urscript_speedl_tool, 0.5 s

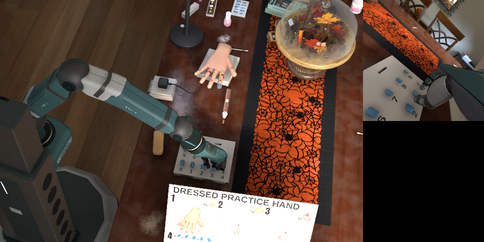R 145 1570 932, 1 100 1, 97 -1 -25, 9, tips 15 30 125, 15 64 126, 7 44 74. Base. Camera 1615, 2 81 58, 100 -2 0

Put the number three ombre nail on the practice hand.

speedl(in_tool([-0.002, 0.001, 0.030, 0.00, 0.00, 0.00]), a=5)
rq_move(231)
set_thumb([0.000, 0.000, 0.000])
set_index([0.000, 0.000, 0.000])
set_middle([0.000, 0.000, 0.000])
set_base([0.000, 0.000, 0.000])
